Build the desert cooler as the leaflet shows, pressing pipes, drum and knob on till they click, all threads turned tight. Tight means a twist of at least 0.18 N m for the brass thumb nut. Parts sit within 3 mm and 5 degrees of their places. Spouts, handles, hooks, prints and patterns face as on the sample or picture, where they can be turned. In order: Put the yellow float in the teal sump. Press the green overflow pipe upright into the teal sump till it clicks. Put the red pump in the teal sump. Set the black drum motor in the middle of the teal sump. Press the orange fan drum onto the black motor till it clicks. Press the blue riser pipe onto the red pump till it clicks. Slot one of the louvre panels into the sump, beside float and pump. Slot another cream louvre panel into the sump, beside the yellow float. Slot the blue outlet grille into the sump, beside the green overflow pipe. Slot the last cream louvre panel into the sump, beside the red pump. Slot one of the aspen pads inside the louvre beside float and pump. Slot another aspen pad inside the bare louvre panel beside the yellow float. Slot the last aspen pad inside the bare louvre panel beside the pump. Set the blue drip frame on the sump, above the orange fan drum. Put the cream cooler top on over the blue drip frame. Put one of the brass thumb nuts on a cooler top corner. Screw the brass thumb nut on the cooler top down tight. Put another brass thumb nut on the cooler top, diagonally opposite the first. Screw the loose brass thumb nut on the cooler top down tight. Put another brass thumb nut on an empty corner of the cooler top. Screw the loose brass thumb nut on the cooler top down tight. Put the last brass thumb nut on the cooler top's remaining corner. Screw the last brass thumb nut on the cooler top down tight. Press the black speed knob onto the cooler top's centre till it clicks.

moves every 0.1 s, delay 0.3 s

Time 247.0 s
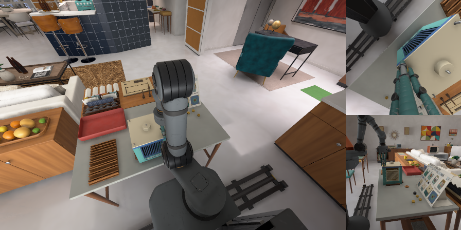C548 R488660357500600500405500467025e499544317

R501499501500453500500
R501499501500445500500
R502500501500443500500
R501500500500443500500
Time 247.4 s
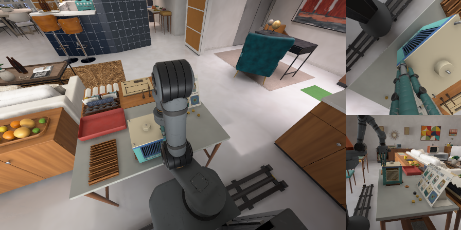C548 R488660357500600500415500447027e499544316

R499500500500445500500
R499500500500445500500
R500500500500445501500
R501500500500445501500
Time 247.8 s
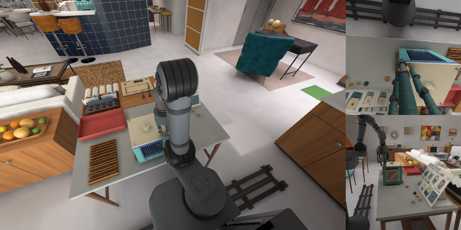C548 R488660357500600500484500401036e502544318

R500500500500445500500
R500500500500445500500
R500500500500445500500
R500500500499445500500
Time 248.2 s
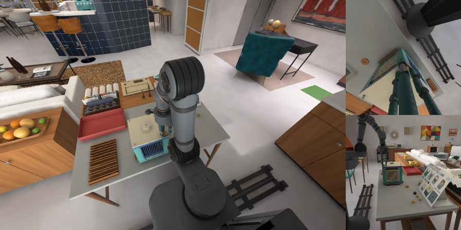C548 R488660357500600500562500422036e506544319

R500500500499445500500
R500500500500446501500
R500500500500446501500
R500500500500445501500
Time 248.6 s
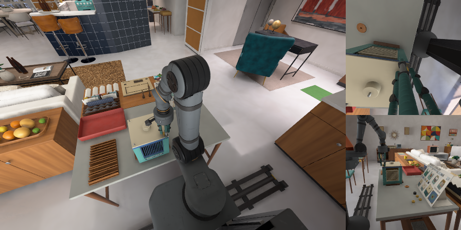C548 R488660357501600500600499494036e509544322

R500500500500445500500
R500500500500445500500
R500500500500445500500
R500500500500445500500
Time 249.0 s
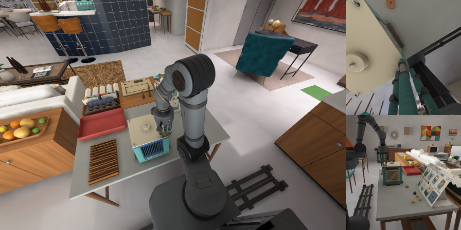C548 R488660357500600500572500570036e512544323

R501500500500445500500
R500500500499445500500
R500500500499446500500
R500500500500445501500
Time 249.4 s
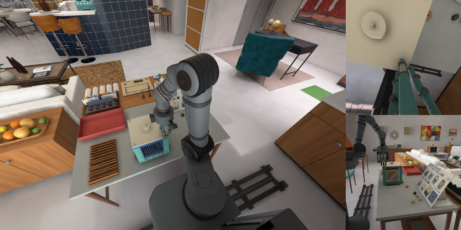C548 R488660357500600500496500600036e515544324

R500500500500445501500
R500499500500445500500
R500500500500445500500
R500500500500445500500
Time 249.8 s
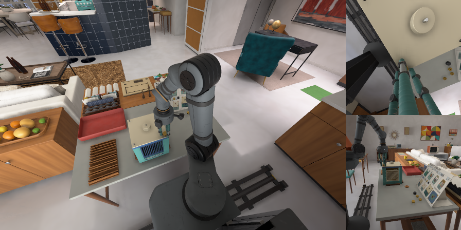C548 R488660357500600500423500564036e517545326

R500500500500449501500
R500500500500469501500
R500500500500489500500
hold
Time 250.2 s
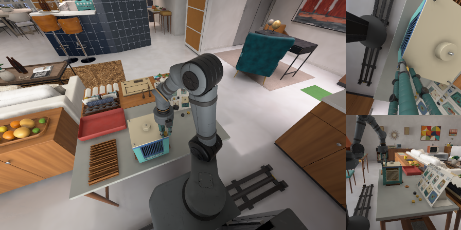C548 R488660357500600500401500487036e518545326

hold
R500500500500523500464
R501500500500546500500
R500500500500555500500
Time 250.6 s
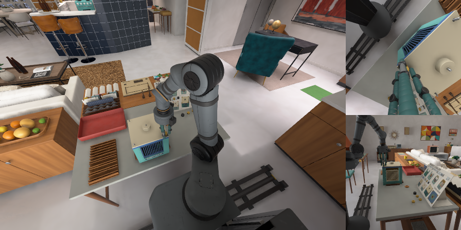C548 R488660357500600500405500469036e518546327

R499500500500555500500
R500500500500555499500
R500500500500555499500
R501500501500555500500
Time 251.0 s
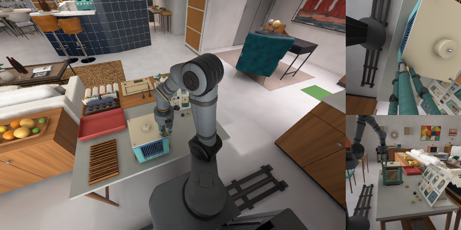C548 R488660357500600500406500533035e517545326

R501500501500555500500
R501500501500555500500
R501500501500554500500
R501500501500555500500
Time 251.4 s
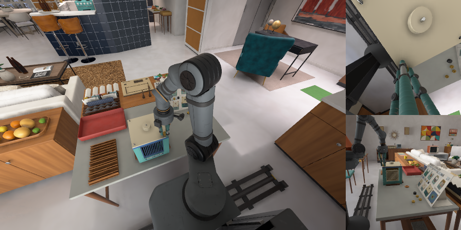C548 R488660357500600500462500592026e516544325

R501500501500555500500
R502500501499555500500
R502500501499555500500
R502500501499555500500
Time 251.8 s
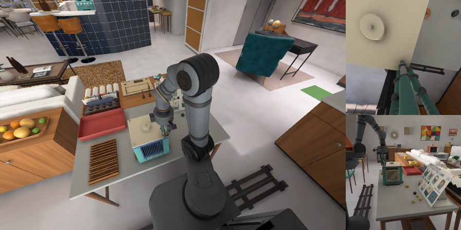C548 R488660357500600500542500591025e513544323

R502500501499555499500
R502500501499555499500
R502500501500555500500
R502500501500555500500
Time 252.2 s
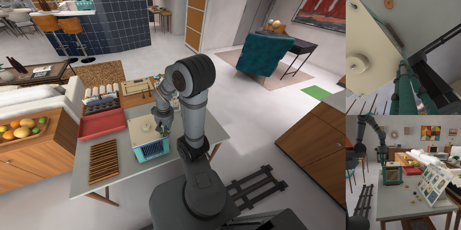C548 R488660357500600500596500529025e510544322

R502500501499555500500
R502500501499555500500
R502500500500555500500
R501499500500556499500e494500498
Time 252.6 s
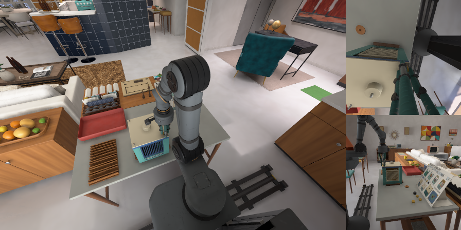C548 R488660357500600500586500449025e507544320

R501499500499555500500
R501499500499554500500
R501499500499555500500
R501499500499556500500
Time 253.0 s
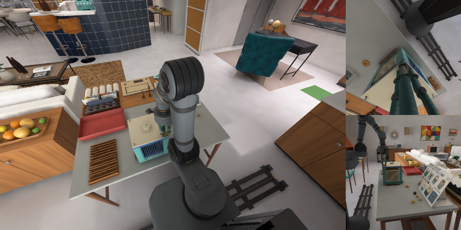C548 R488660357500600500519500402025e504543318

R501499501499555500500
R500499501499555500500
R500499501499551499500e484502495
R500499501500531499500
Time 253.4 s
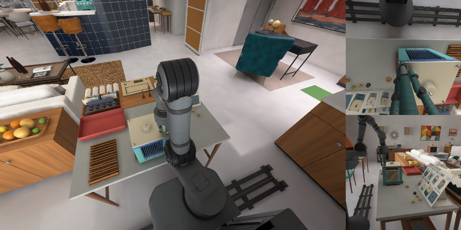C548 R488660357500600500440500420025e500544317

R500499501500511500500
hold
hold
R500499501500477500511e497500499
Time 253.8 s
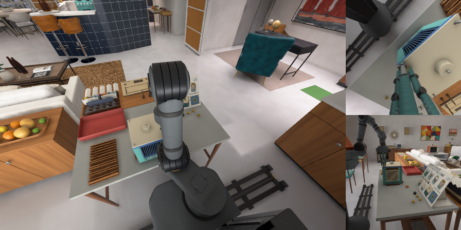C548 R488660357500600500406500467025e496544316

R500499501500455500500
R500499501500447500500
R501500500500447500500
R500500500500447500500
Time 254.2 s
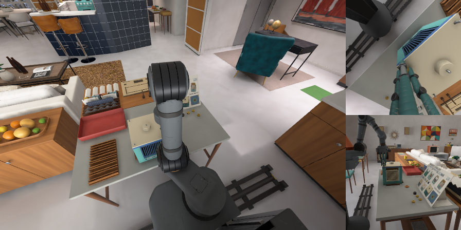C548 R488660357500600500415500447027e495544316

R500500499500447500500
R500501499500448501500
R500500500500448501500
R500500500500447500500
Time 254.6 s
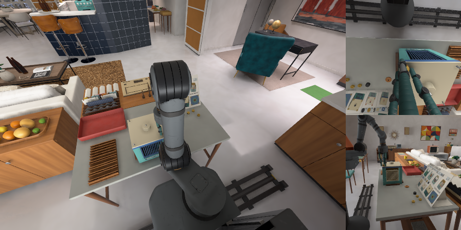C548 R488660357501600500479500402036e498544316

R500500500500448500500
R500500500500448501500
R500500500500448501500
R500500500500449500500
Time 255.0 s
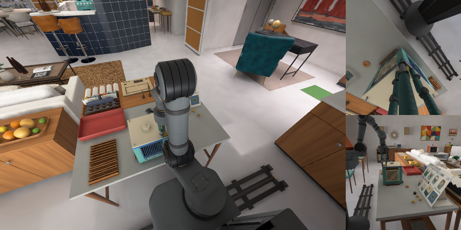C548 R488660357501600500556500417036e501544317

R500500500500449500500e512500506
R500500500500449500500
R501500500499448501500
R500500500499449501500
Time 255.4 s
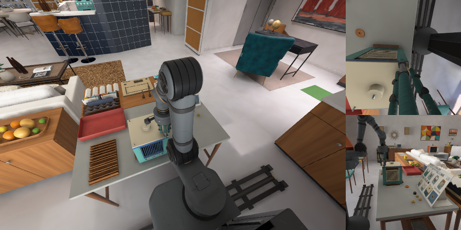C548 R488660357500600500598500481036e505544319

R500500500500448500500
R500500500500448500500
R500500500500447501500
R500500500500447501500
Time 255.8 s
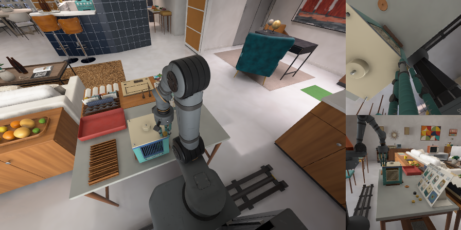C548 R488660357500600500583500556036e509544321

R500500500500450500500
R500500500500468500500
R500500500500488500500
hold
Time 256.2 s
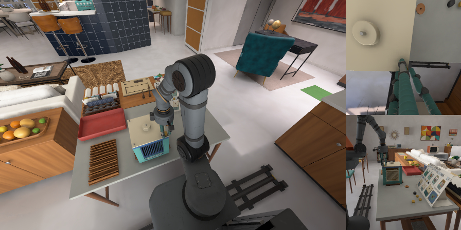C548 R488660357500600500518500598036e512544323

hold
R500500500500523500464
R500500500500545500500
R499500500500552500500
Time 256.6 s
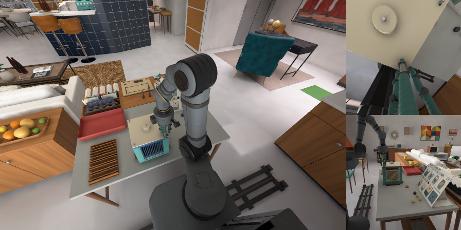C548 R488660357500600500498500600036e513544323

R499500500500552500500
R501500501500552500500
R502500501499552500500
R501500501500551500500
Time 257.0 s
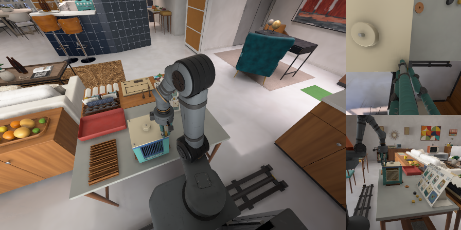C548 R488660357500600500557500582027e510544322

R502500501500551499500
R502500501500552499500
R502500501500552499500
R502500501500552500500
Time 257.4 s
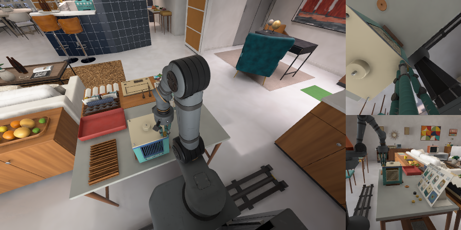C548 R487660357500600500598500518025e507544320

R502500501500552500500
R501499501499551500500
R501499501499552500500
R501499500500552500500
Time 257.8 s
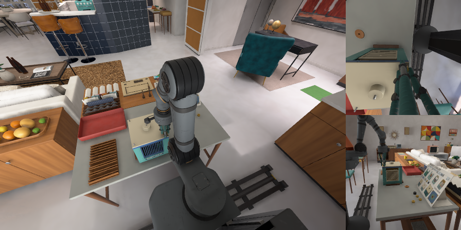C548 R488660357500600500582500442025e504544318

R501499500500552499500
R501499500499552499500
R501499501499548500500
R501499501500530500500
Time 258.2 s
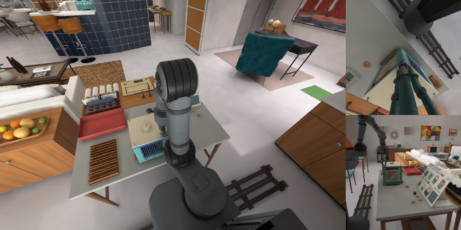C548 R488660357500600500516500401025e500544317

R501499501500511500500
hold
hold
R500499501500502500523
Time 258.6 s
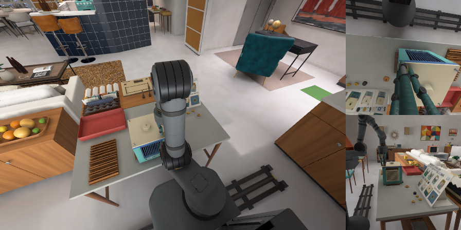C548 R488660357500600500463500407025e498544316

R500498501
hold
R500498499
R500494499
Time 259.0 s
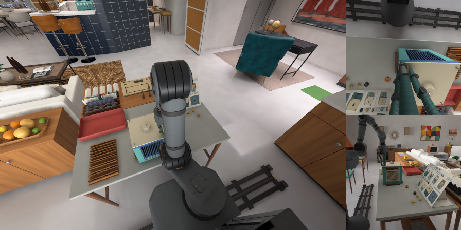C548 R488659357500600500461500408031e498544316

R501488500500498500500
R505480506500492499500
R511477514501485498500
R520490525501480498500
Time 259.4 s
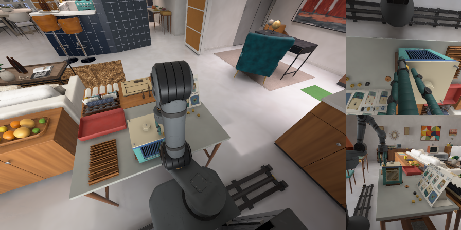C548 R488657357500600500462500408048e499543314

R528507535501477498500
R532518539501478498500
R532521539501480498500
R531522537501481498500
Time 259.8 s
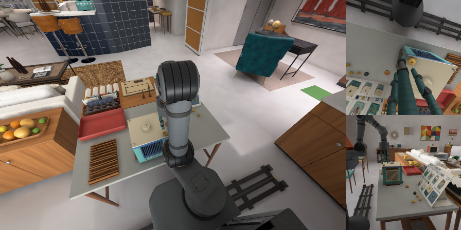C548 R496652367502600502489502401048e503544319

R530523537501481498500
R530524538502481498500
R530524538502482498500
R530523537502482497500
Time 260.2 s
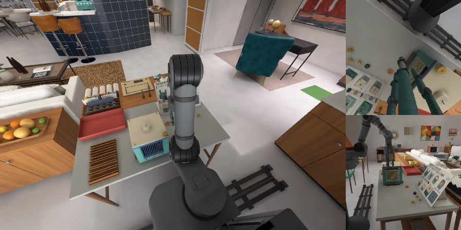C548 R510662384505600503519502402048e509548338

R530523537501482497500
R529523537501482498500
R530523537501482498500
R530523537502481497500
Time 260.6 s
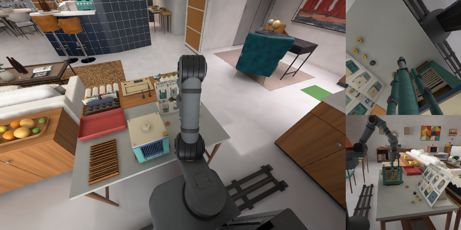C548 R523672400507600505545501411048e517557355

R529523537502482497500
R529524538501482497500
R530524538501482497500
R530524538501482497500
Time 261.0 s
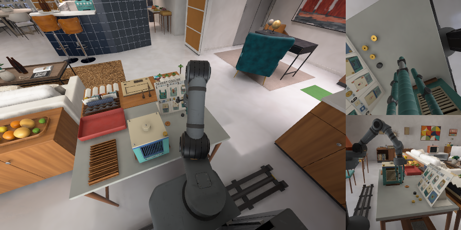C548 R536683416509599507568499427048e525568368

R529523537501482497500
R528522536501482497500
R527522535500483497500
R521522528500487498500
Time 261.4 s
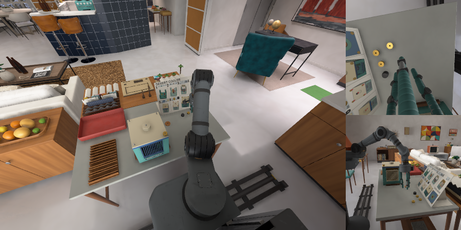C548 R549693431511599509585495448048e534585378

R514522520501491498500
R507517511502495499500
R501512505
R500506502
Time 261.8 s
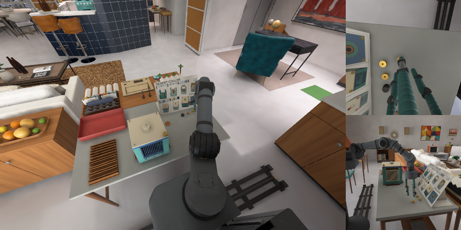C548 R559703443513599510594491466048e541604383

hold
hold
hold
hold
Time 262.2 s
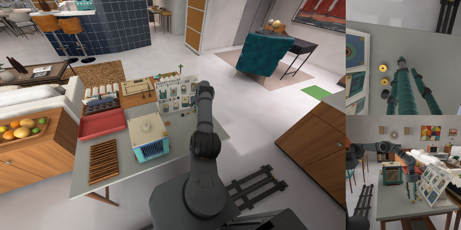C548 R559707444513599511594492467048e541607384

R500506501
R500513502
R500518502
R501520502
R502517502
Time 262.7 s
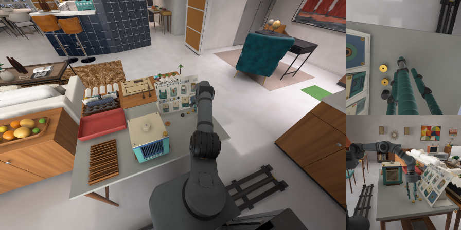C548 R559708445513599511594492467048e541610384

R501511502
R500506501
hold
hold
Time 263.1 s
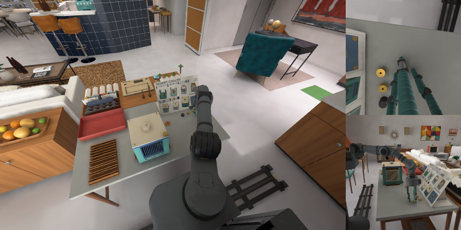C548 R560716445513599511594492467048e542618384

R500502501500500500460
R500500501500500500460
R500499501501500500490
R500499501501500500460
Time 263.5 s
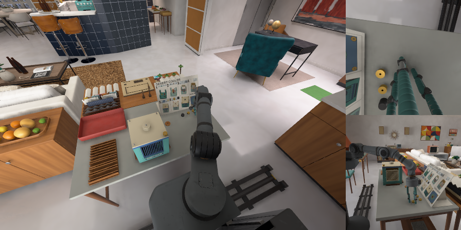C548 R560716445513599511594491467048e542619384

R500500500500500500462
R500500500
hold
hold
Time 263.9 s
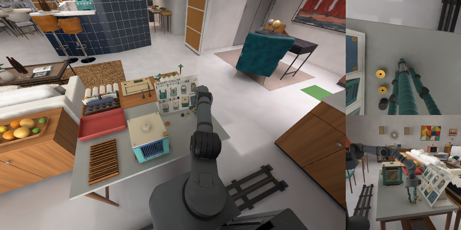C548 R560715445513598511594491467036e542618384

hold
hold
R500493500500498500500
R500484500500495500500
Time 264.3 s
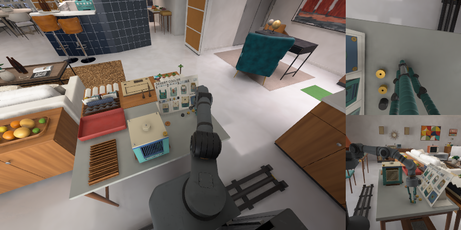C548 R560716445513599511594491467026e542618384

R500470500498489499500
R500459499496482498500
R499450499496477498500
R499447498496475499500
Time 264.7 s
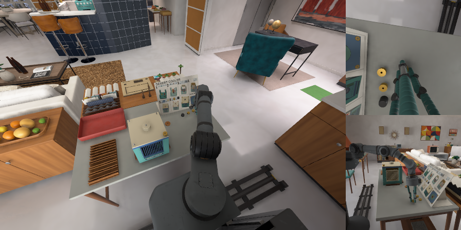C548 R560711445513599512596491473026e542611384

R499446498495474499500
R497446497495472498500
R491448495495471498500
R484451492495469498500
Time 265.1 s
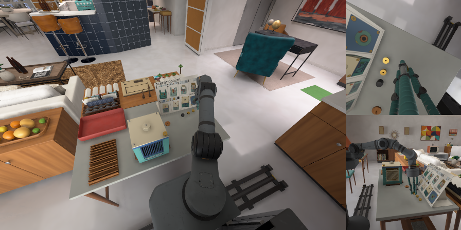C548 R560689445511599511599488507026e543597382

R476456489495468498500
R470463485495468498500
R462472481495468499500
R456479478496468499500
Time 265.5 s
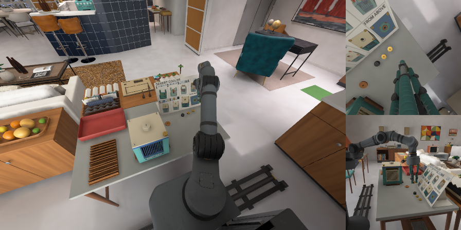C548 R555667443510599509585487551026e540585378

R452487476496470499500
R451492475496473499500
R451496476496474500500
R451497477497474500500
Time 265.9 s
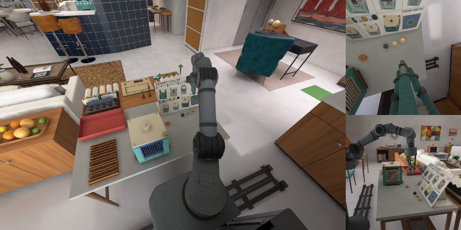C548 R538655435508599508551489585026e531572370

R452497476497474500500
R451496476497474500500
R451496476497475500500
R451497476497475500500
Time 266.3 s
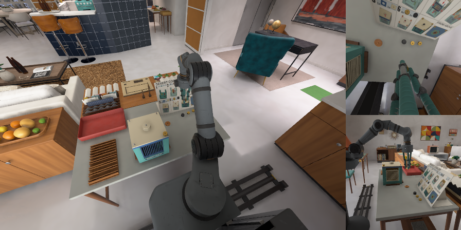C548 R516653425507600506513493599026e521565363

R451497477497474500500e479498490
R451497476498474500500e478499490
R452496476498475500500
R451496476498474501500
